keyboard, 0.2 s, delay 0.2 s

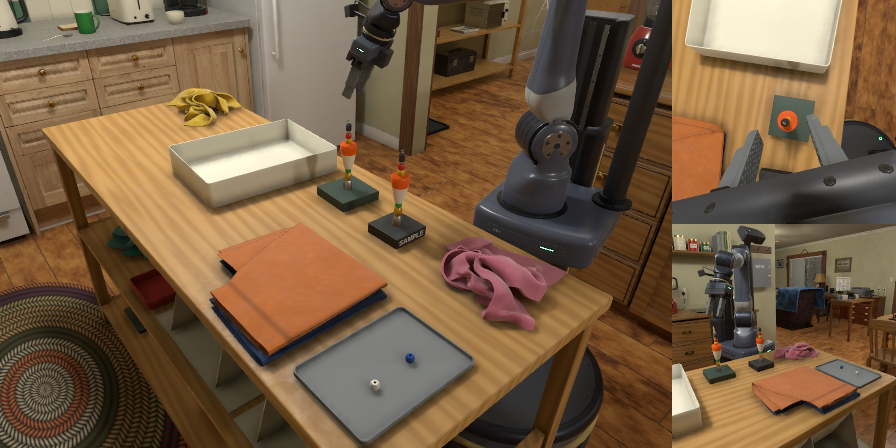R 41 346 1135, -33 93 18, 48 0 88, 50. Base. Camera 621, 0 52 85, 100 0 0

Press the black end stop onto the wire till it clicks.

> d26 r8 w1
